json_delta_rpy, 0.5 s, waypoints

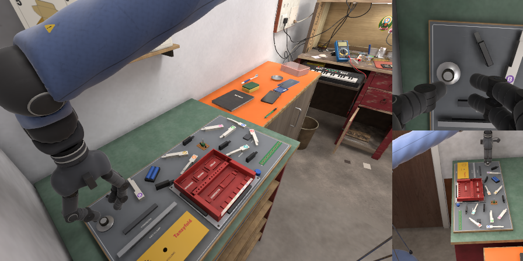R 947 101 83, -2 0 -100, -45 -89 1, 29, tips 0 -26 176, 15 25 177, -15 25 177. Camera 629 293 524, 25 -75 -60, -96 -29 -4

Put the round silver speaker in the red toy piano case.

{"arm": {"position": {"x": 13.3, "y": 12.0, "z": -22.7}, "rotation": {"roll": 0.0, "pitch": -1.0, "yaw": 0.0}, "grip": 0.21, "thumb": {"thumb_x": 0.0, "thumb_y": -2.1, "thumb_z": 0.8}, "index": {"index_x": 0.0, "index_y": 1.4, "index_z": 0.7}, "middle": {"middle_x": 0.0, "middle_y": 0.9, "middle_z": 0.7}}}
